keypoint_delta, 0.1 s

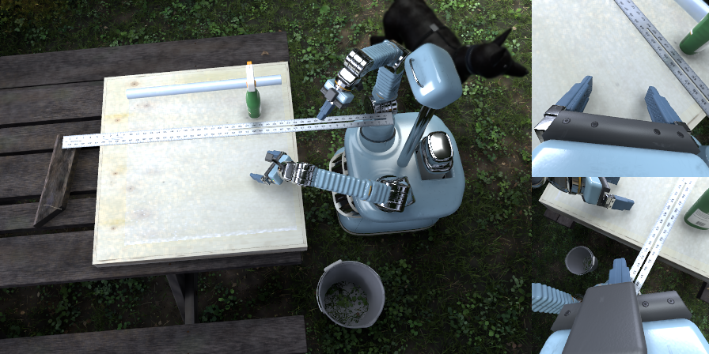R 119 1503 852, -49 77 -41, -64 0 77, 0. L -89 1604 716, -62 64 44, 58 0 82, 94. Camera 2429, -5 92 39, 100 5 0

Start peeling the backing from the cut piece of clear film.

R500500500 L500503500
